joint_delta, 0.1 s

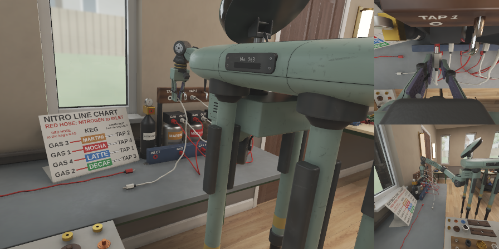R joints 52 110 -65 78 102 -111 34, 769 -89 1086, 13 0 -99, -2 -100 -1, 19. Torso joints 599. Base. Camera -334 501 1271, 83 -50 -25, -50 -86 5

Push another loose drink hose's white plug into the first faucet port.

R472500486459480503470481 B500500500
